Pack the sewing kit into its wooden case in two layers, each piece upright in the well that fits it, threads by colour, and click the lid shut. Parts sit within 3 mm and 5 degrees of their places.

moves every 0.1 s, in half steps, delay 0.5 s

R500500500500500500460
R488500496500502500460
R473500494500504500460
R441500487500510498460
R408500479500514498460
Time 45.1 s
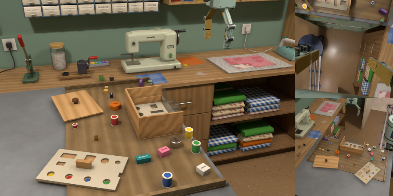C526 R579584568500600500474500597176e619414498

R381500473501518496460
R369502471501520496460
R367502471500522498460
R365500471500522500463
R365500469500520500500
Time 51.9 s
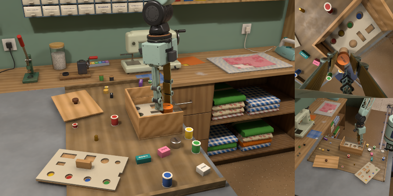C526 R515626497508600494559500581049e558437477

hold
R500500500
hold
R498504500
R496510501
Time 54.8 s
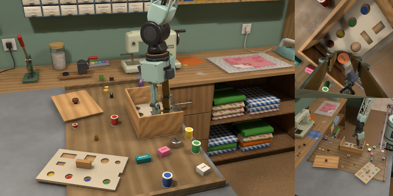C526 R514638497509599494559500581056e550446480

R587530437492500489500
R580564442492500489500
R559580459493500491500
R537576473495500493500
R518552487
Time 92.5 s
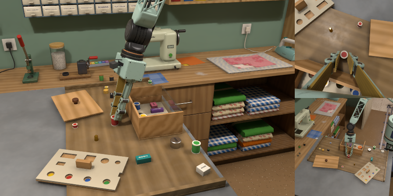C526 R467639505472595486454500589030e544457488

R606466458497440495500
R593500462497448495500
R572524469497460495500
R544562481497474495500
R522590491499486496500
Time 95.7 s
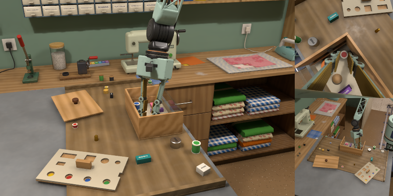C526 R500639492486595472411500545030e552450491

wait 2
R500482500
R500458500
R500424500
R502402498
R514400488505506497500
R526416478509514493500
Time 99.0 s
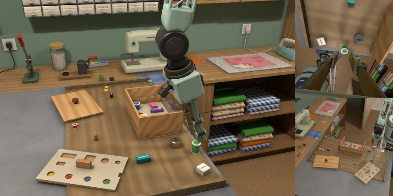C526 R542632456530595508474500597045e547437444

R498526500
R500516500
R500506500
hold
hold
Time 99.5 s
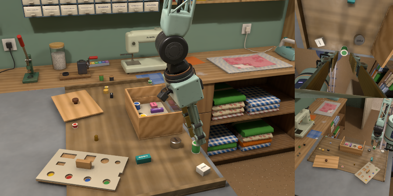C526 R542636456530595508474500597045e544441445

R500500500500500500483
hold
hold
hold
R500500500500500500495
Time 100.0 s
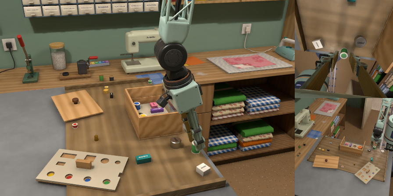C526 R542640456530595508474500597045e540444445

hold
hold
hold
R497480504
R493456509
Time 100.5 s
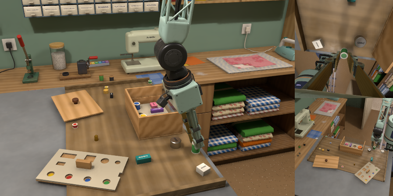C526 R542640456530595508474500597030e540444445

R478424527
R460406546
R443400566
R435412579500500498500
R423436591
R416462598
R411486603
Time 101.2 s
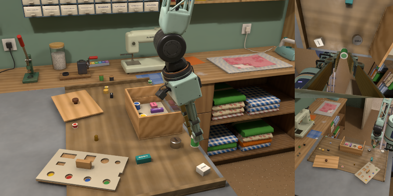C526 R540632459530595508474500596030e547438446

R413498604
R410504605
R413504604
R418514598
R425528589
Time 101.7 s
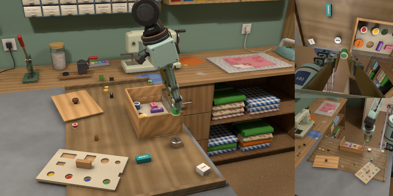C526 R522612479530595506474502597030e557431456

R438560573
R455588554
R473594530
R488580512
R497550504
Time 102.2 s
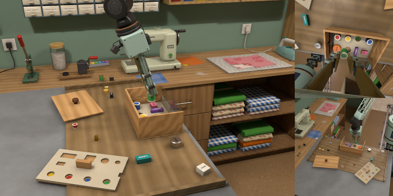C526 R500612505532595506474503597030e547444471

R500528500
hold
R498504500
hold
hold
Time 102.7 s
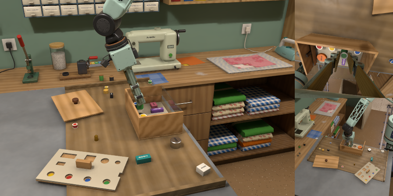C526 R490630517532594507474502597030e536462480

hold
R500504500500500502500
R500510498
R500512498
R500512500
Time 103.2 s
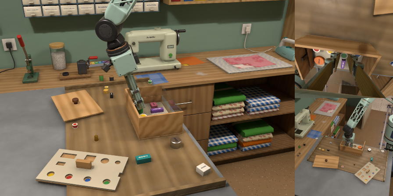C526 R490634517530595508474500596030e535464480

R500512500
R500512500
R500512500
R500510500
R500508500
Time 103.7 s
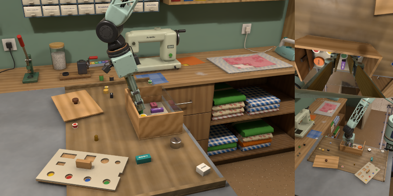C526 R490635517530595508474500596030e535464480

hold
hold
R500500500500500500510
R500500500500500500507
hold
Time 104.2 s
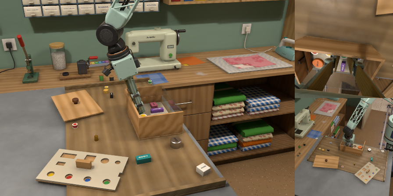C526 R490638517530595508474500596030e534466481

hold
hold
hold
hold
hold
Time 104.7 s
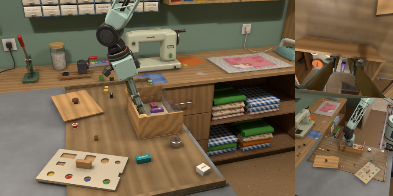C526 R490639517529595508474500596036e533466481

R500480500
R500454498
R508420487
R519404471500500502500
R540418441500500502500
R554448415498500502500
R567480395498500502500
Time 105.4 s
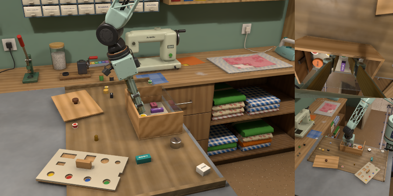C526 R490636517529595508474500596037e534466480

R574494388497500504518
R577500383495502503500
R575500384495502503500
R570500392493502503500
R564504401493500503500
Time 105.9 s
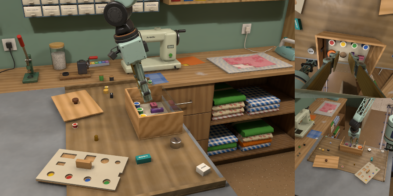C526 R499618503526596508473499596037e545447471

R550528425
R535552447494502499500
R517572472
R507574491
R502554498
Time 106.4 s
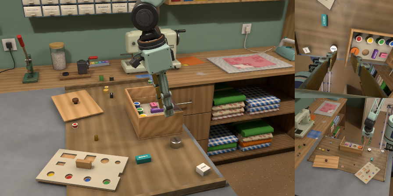C526 R518618474520598508474498596055e555433455

R500530500498500500500
hold
hold
R500500500
hold
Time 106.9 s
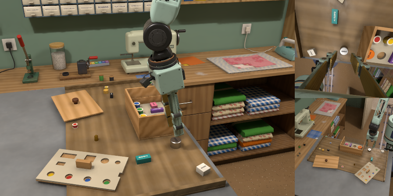C526 R524632465520598506474500597055e548438451

R500504500
R502514500
R502528500
R502536500
R502534500
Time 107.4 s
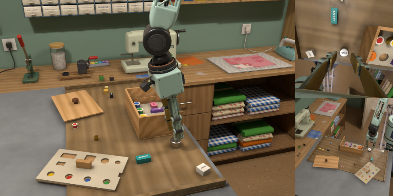C526 R524634465520598505474500597055e545440452

R500524500
R500518500
hold
hold
hold
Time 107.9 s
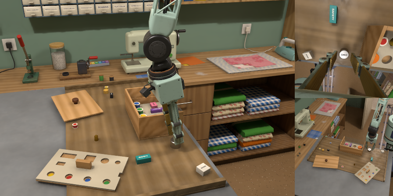C526 R524640465521598505474500597055e542444452

R500500500500500502481
hold
hold
hold
hold
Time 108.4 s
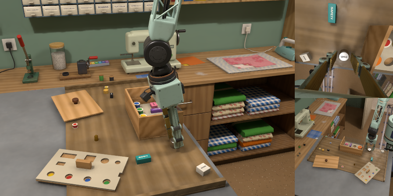C526 R524643465520598505474500597055e539447453

hold
hold
R500500500500500500494
hold
hold
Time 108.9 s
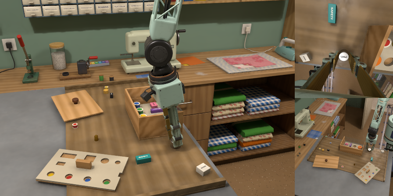C526 R524643465520598505474500597039e540447453

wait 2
R500480500
R500456500
R500422502
R498400512
R492390535500502498500
R484398564501504496500
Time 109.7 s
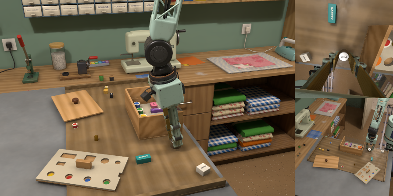C526 R524643465520598505474500597039e540447453

R473428595499506496500
R467462616501508496500
R466502626502510498500
R466534624504508499500
R470568611504506501500
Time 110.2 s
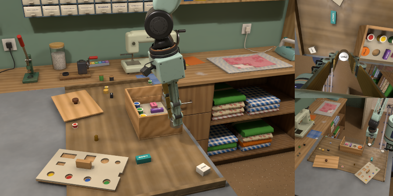C526 R523620469518598505475499597039e554432452

R476592589506506503500
R484594562506504503500
R490578539
R497552520
R499528508
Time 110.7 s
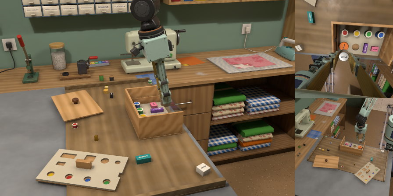C526 R515619501522598501482503598039e555438473

R500512500
hold
hold
hold
hold
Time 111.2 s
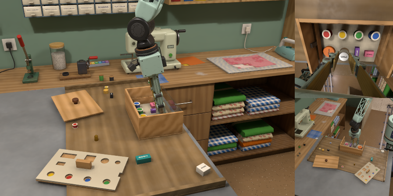C526 R512636510521598502484501599039e547450482

R500504500
R498508500
R498512500
R500512500
R500512500
R500512500
R500512500
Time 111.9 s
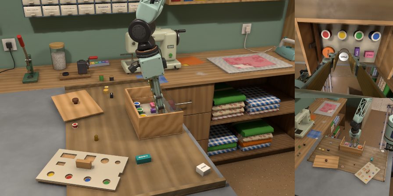C526 R512637510521598503484500599039e546451482

R500512500
R500508500
hold
hold
R500500500500500500510
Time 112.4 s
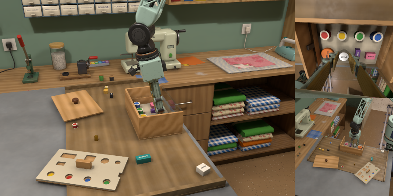C526 R512640510521598503484500599039e545453483

R500500500500500500507
hold
hold
hold
hold
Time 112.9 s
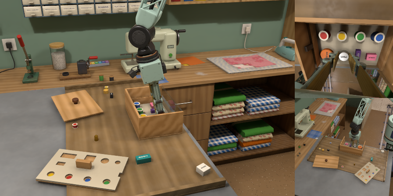C526 R512642510521598503484500599039e544454483

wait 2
R500480500
R498456498500502500500
R488422484
R473404467500504502500
R451408442499508504500
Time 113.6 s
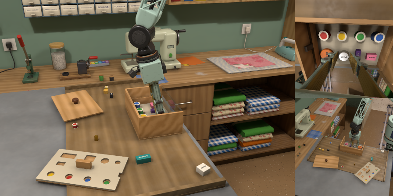C526 R512642510521598503484500599046e544454483

R434428421499510506500
R422464407497512506500
R417488398497514506489
R415502397497514508500
R413504395497514508500
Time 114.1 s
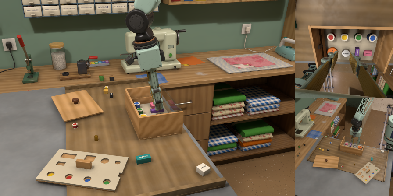C526 R508625506519598503486499599046e550445478

R415502395496514510500
R415502395498512510500
R413502395498512512500
R413502395498514512500
R415502397496514512500
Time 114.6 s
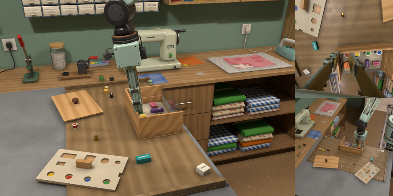C526 R488618481514599501498499600035e547441461

R415506395496514512500
R422522405498512510500
R432544416498510510500
R448564435499508508500
R464568456499506508500
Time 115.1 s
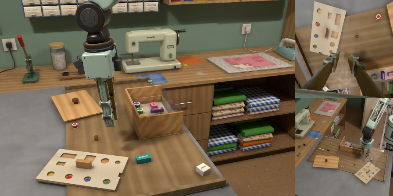C526 R466618455507600501510498600035e539445445

R481552477
R493530493
R498512500
hold
hold
